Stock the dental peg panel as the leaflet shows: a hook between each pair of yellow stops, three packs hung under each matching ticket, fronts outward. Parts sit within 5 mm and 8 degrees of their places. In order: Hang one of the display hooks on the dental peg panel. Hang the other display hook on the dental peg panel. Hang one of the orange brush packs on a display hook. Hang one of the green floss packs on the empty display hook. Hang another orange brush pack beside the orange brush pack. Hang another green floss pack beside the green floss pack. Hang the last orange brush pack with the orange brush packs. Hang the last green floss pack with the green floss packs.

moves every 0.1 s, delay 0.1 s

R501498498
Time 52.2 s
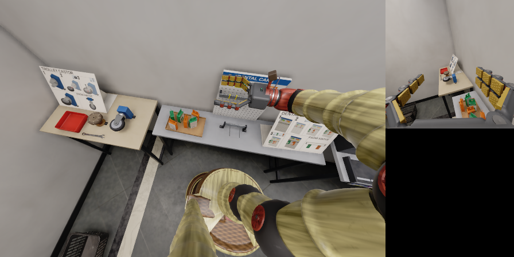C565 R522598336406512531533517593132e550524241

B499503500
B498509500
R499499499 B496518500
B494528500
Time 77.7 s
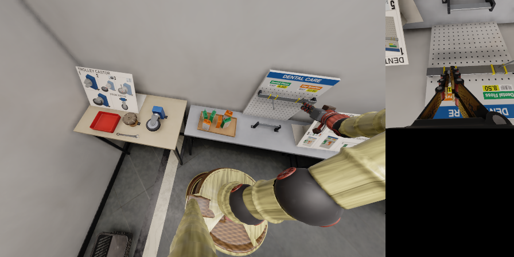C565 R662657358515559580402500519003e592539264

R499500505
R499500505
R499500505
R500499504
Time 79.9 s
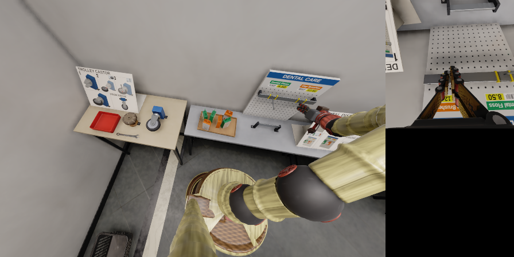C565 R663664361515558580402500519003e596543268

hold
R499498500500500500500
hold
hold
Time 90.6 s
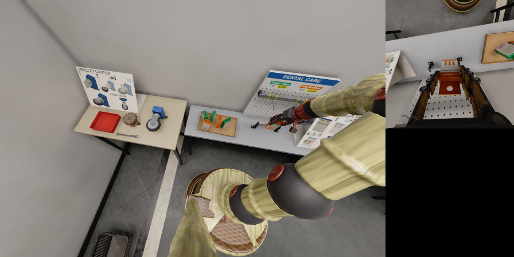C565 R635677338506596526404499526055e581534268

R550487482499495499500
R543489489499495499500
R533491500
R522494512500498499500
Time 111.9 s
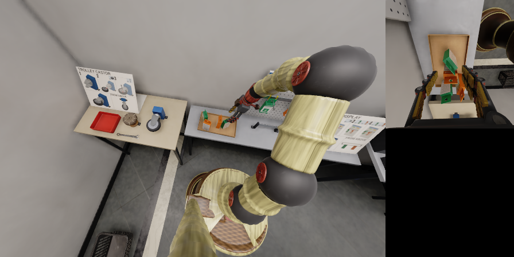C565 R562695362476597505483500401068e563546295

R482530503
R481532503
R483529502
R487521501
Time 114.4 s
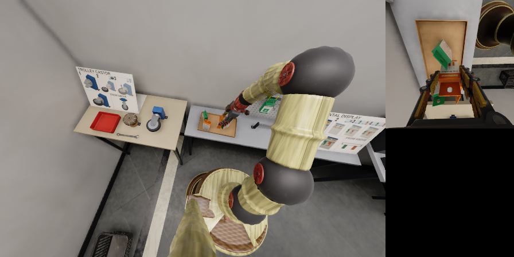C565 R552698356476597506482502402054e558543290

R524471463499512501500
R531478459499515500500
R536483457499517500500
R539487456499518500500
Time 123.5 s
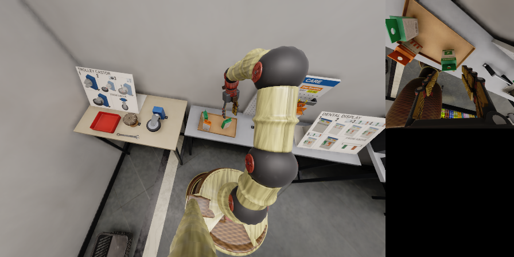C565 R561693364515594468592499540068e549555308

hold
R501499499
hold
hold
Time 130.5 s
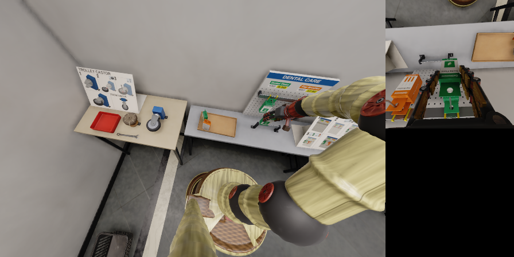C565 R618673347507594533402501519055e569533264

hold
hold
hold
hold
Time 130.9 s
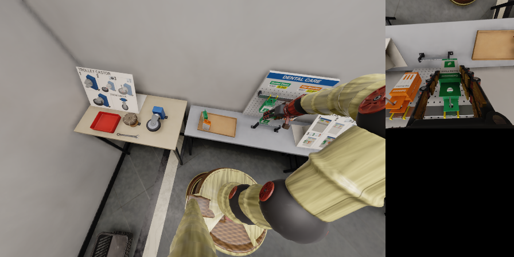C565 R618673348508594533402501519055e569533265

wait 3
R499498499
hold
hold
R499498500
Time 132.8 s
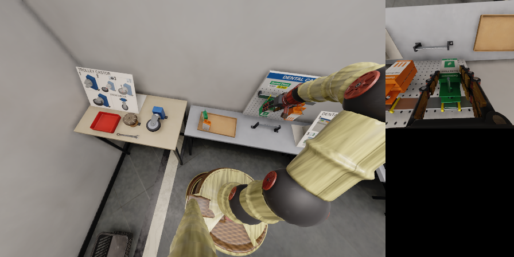C565 R622674363507594533402501518055e574538275

R499498499
hold
hold
R500498499500500500513
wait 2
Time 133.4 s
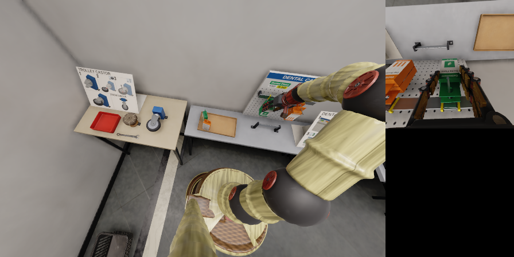C565 R622674364507594533402501518055e574538275

hold
hold
R499499499
hold
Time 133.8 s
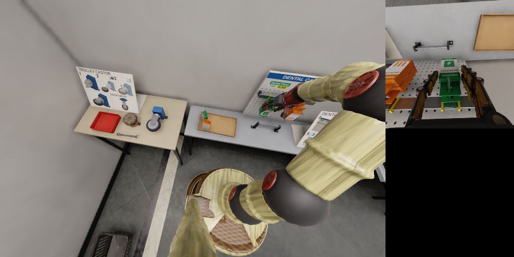C565 R622674364507594533402501518068e574538275

hold
R499498494
R497498485
R493498476500498500500
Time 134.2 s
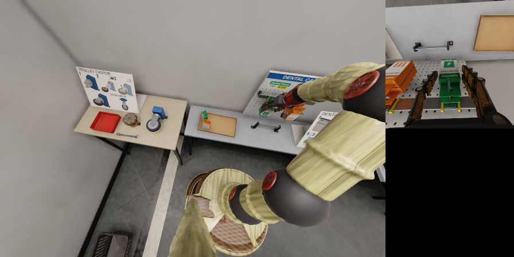C565 R621674361507594533402501518068e573537274

R488499470500495500500
R481500473499489500500
R474502480497482500500
R469503490496476500500
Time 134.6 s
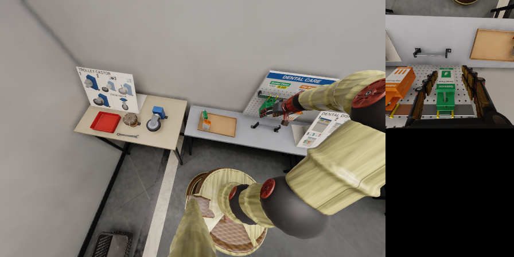C565 R614675352503594533400502504068e570535268

R466504496496473500500
R465504499496471500500
R465503500496470500500
R466503501496470499500
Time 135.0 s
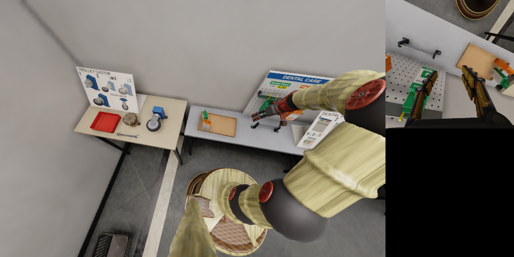C565 R601677351492596526406501465068e568535269

R466503502497471499500
R466503503497471499500
R466504503497470499500
R467504503498470499500
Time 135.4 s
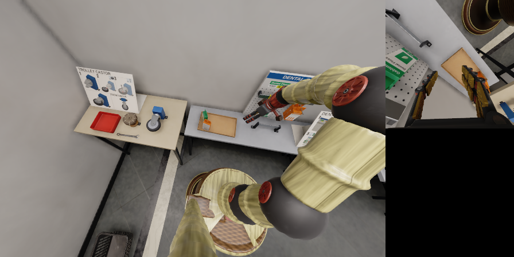C565 R587679352485598516428501430068e565537274

R467504503499470500500
R467503503499471500500
R466503503499471500500
R466503503500470500500e491504517
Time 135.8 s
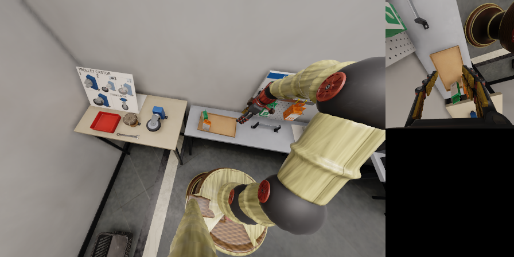C565 R574681354481598507462499407068e562538278

R466503503500470500500e491504517
R467502503500471501500e490505517
R467503503500471501500e490507516
R467502503501470502500e490508516
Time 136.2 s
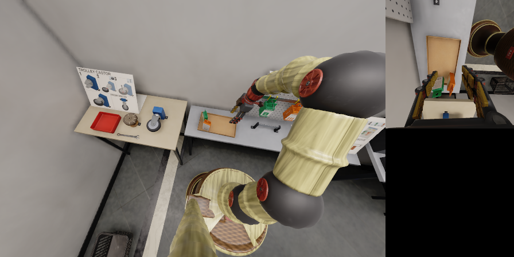C565 R561683355480598498503499400068e558540284

R467502503501470502500e489508516
R468502503500471502500e488509517
R468503503500471503500e488510519
R468503503499471503500e487511519
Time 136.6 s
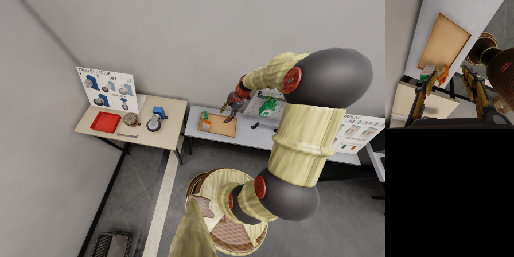C565 R547684357480598490544500410068e553543289

R467503503499471503500e485511519
R467503503499471502500e483512519
R468505502499471502500e483512519
R471507502499473502500e483513519
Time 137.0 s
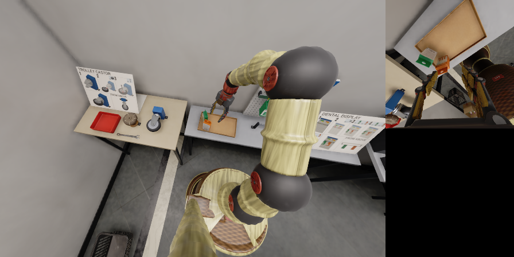C565 R534686359484597481576500435068e546546295

R475508502500477502500e485513518
R482510501500484502500e488512516
R491513500500491501500e493512514
R498512499e497511512
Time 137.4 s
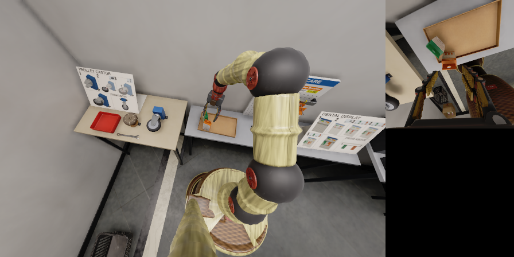C565 R526691359488596476590500456068e542550300

Re499507508
R501500499
hold
hold
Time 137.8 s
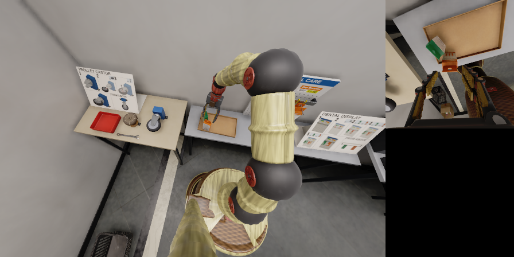C565 R526693359488596476590501456068e541551301

R500498499
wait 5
R502498499
hold
hold
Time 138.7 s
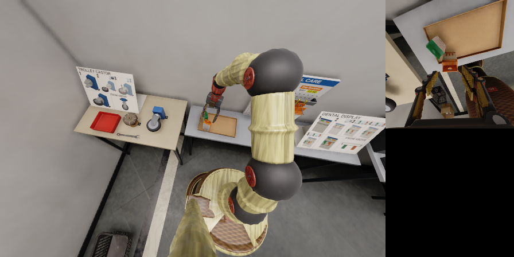C565 R526693360488596477590501456068e542551301

hold
R501505499
R501513500
R501524500
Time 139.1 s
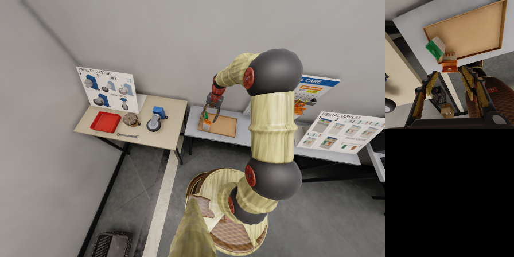C565 R526696360488596476590501456068e541553303

R501530500
R501533498
R501529498501500500500
R501522499
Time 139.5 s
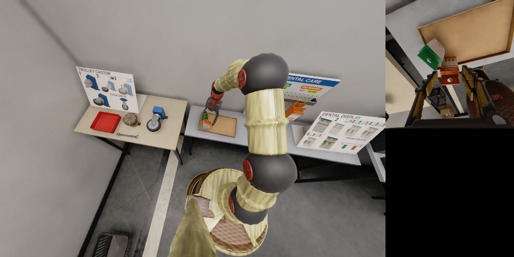C565 R527708360488596476590500456068e541560309

R501515499
R501507498
hold
hold
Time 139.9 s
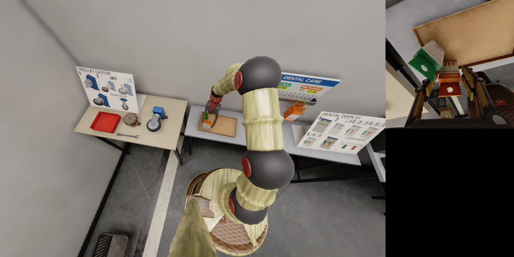C565 R527713360488596477590501456068e541562311

hold
hold
R500498499500500500486
hold
hold
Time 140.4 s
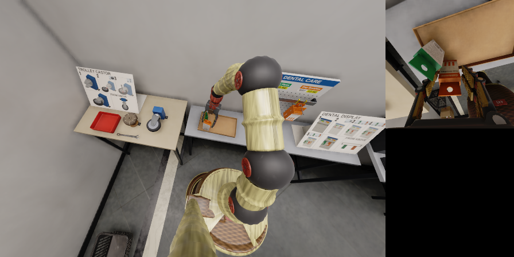C565 R527713360488597477590501456068e541562311

R501499499
hold
hold
R501493499500500500497
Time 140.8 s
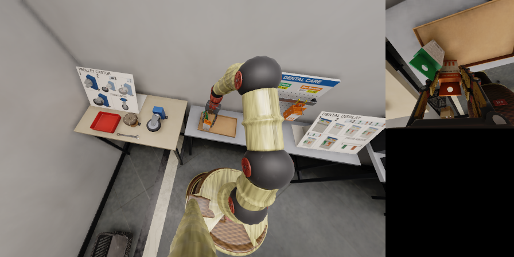C565 R527713360488597477590501456055e541562311

R501484499
R504474498500501500500
R508468496500504500500
R519467493500511500500
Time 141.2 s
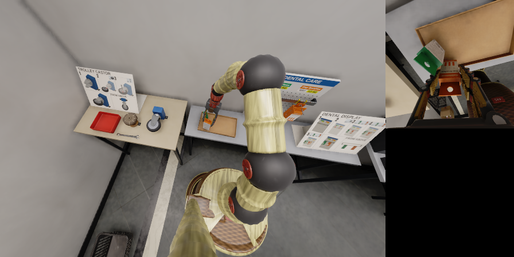C565 R528706359488597477589501455055e542557306

R532470490500520500500
R543476487500526500500
R549480486499530500500
R550484486499531500500
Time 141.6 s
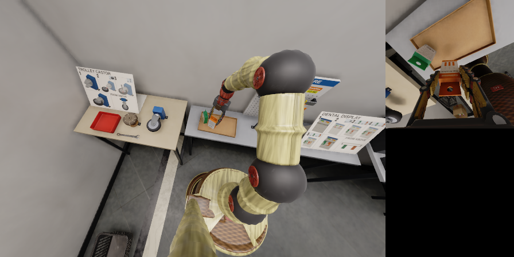C565 R540696356482597482573501432055e552549297

R550485486499531500500
R550487485500531499500
R550487485500531499500
R550488485499531499500
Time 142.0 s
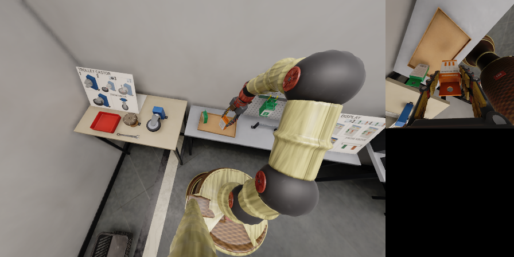C565 R560690351475596491537501407055e561544287

R551489486499531500500
R551490486499531499500
R551490486499531499500
R550489486499531499500
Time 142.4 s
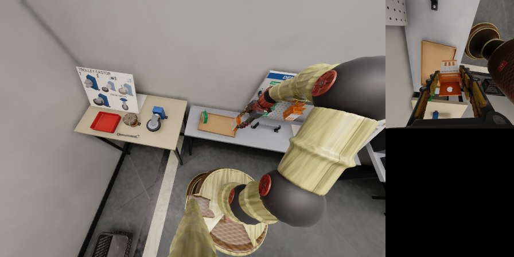C565 R580686346473596502494500400055e569541279

R550489486500531499500
R550490486500531499500
R550490486499531499500
R550490487499531499500
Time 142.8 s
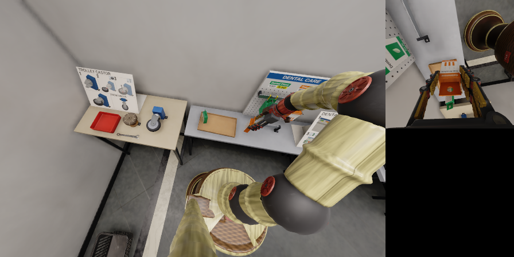C565 R600683340476596513452500412055e575539272

R550490488499531498500
R550489488500531498500
R550489488500531499500
R551489489500531499500
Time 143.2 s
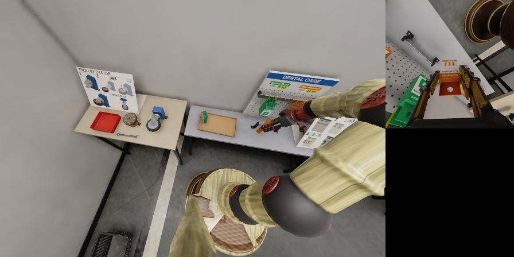C565 R620679336485597521419500441055e579538267

R551489489499531499500
R550489491499531499500
R550489493500531499500
R548490495500530498500
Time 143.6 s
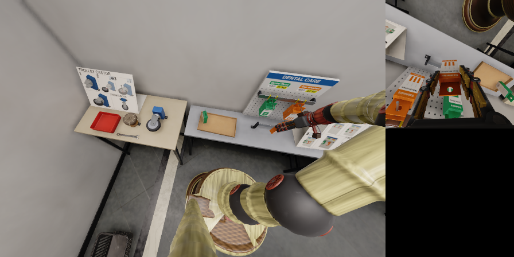C565 R641675332494597525402499480055e584538265

R544491498500527498500
R535491506499521499500
R524494515499514499500
R514496521500507499500
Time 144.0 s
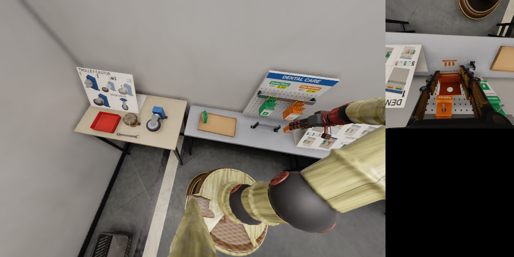C565 R657673333504597525401500515055e589540267

R506498522
R502497515
R499498507
hold
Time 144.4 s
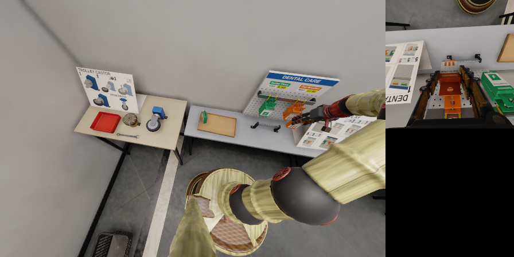C565 R660672340505597525402501518055e590542269

hold
R499498499
hold
hold
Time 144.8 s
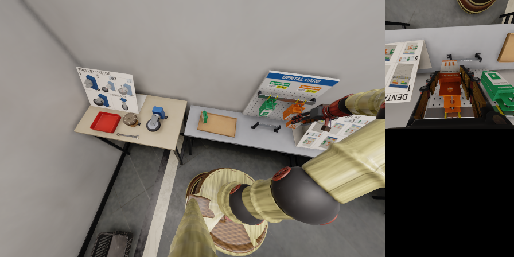C565 R660672340505597525402501518055e590542270

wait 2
R497498499
hold
R497498500
hold
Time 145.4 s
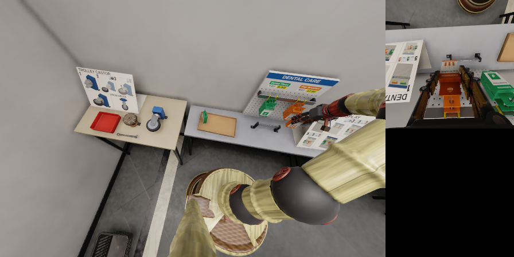C565 R660672340505597525402501518055e590542270

hold
hold
R499498503
R499498507501501500500
R500499511
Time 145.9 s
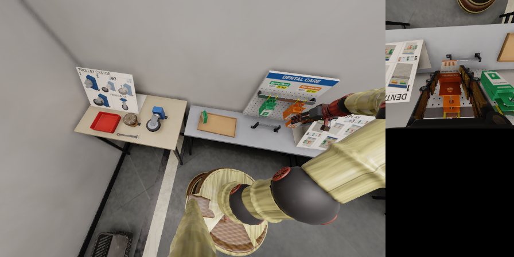C565 R660672341505597525402501518055e590542271

R501500512
R501500513
R501501512
R500501510
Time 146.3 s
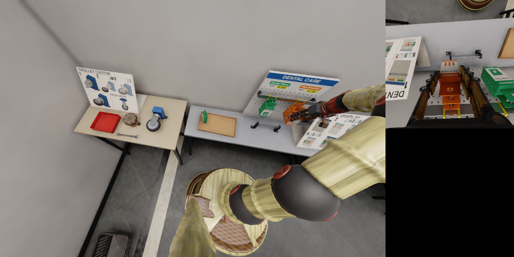C565 R661673346505597526402500519055e592544274

R500501507
hold
hold
R499498499
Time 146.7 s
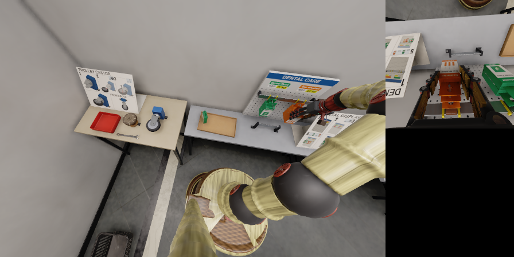C565 R661674349505597526402500519055e593545275

hold
hold
R499498499500500500513
hold
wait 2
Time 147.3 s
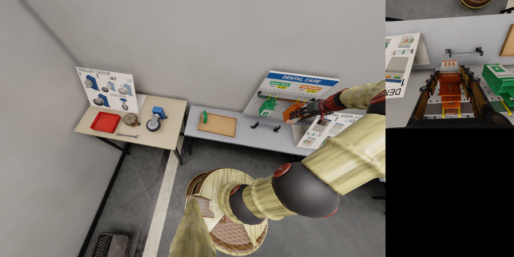C565 R661674349505596526402500519055e593545275

hold
hold
hold
hold
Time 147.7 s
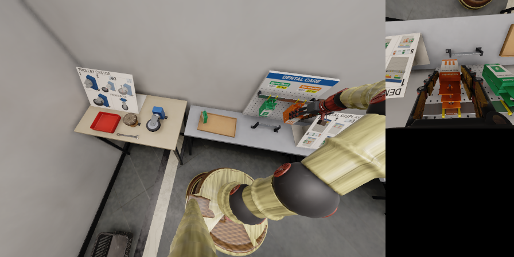C565 R661674349505596526402500519068e593545275

hold
hold
R497498495
R495499487
R488499482500502500500
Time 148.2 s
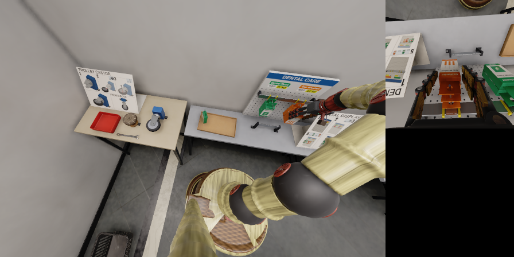C565 R661674348505597526402500519068e592545274

R478499482499504500500
R464500487498507500500
R451502492496509500500
R444503496496511501500
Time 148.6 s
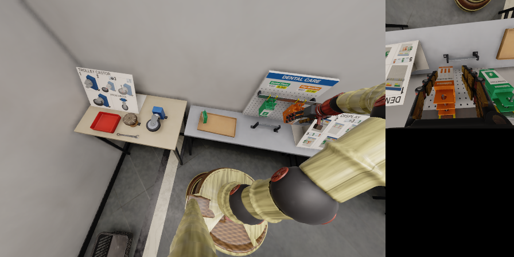C565 R651675342507597524403501526068e584540271

R442504497496512502500
R442504497496512502500
R442504498496512502500
R441503500496512502500
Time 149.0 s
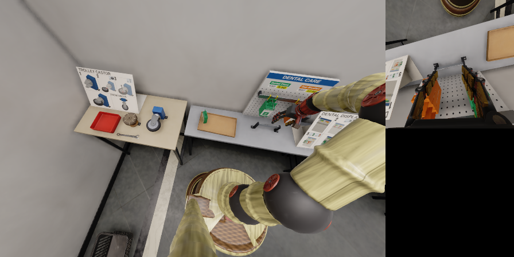C565 R628677341509598517409501541068e573536269

R441503501497512503500
R442503502498512503500
R442504502499512502500
R443504504501512501500
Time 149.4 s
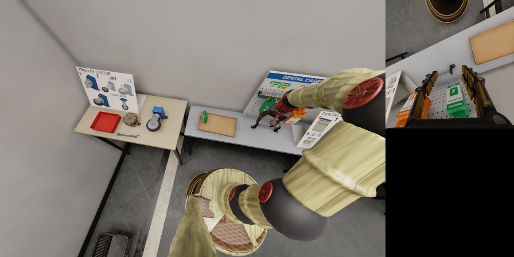C565 R605679342509599512417501556068e564534269

R443504506502512500500
R443503508503512499500
R443503510504512498500
R444503512506512496500
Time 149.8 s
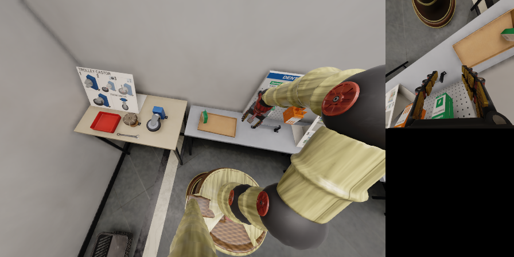C565 R583681345514598512428502569068e554534269

R445503513507512495500
R445502515507512494500
R446502517508512493500
R447502518508512491500
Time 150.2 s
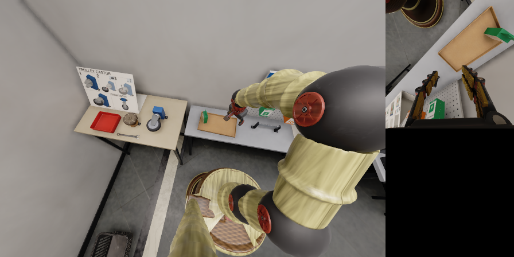C565 R561682351525595517440501580068e544537271

R448502519509513489500
R448501520509512488500
R448502520509512487500
R448502521508512486500
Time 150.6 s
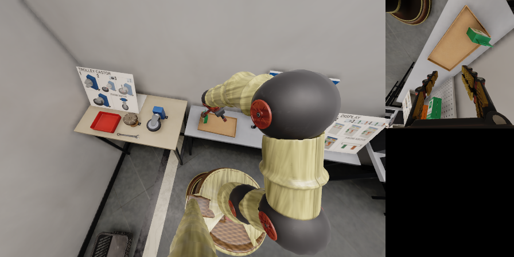C565 R540683359544587521455501589068e530545279

R448503521507512485500
R449503520506511485500
R452504519506511485500
R458505517505510487500
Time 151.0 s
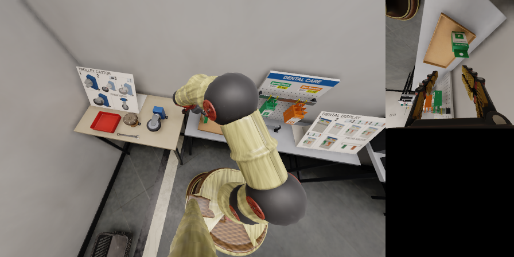C565 R519685367565574520471501596068e511560292

R467507514503508489500
R481508510502506492500
R495511505
R503510502501501499500
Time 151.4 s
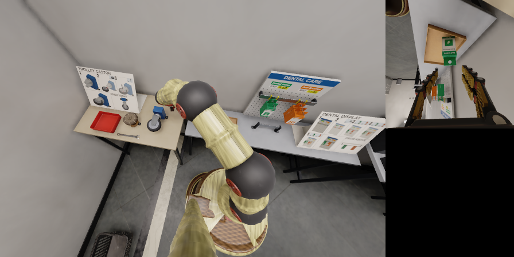C565 R508689372577562514481500598068e500573300

R504505500
Re493501510
hold
hold
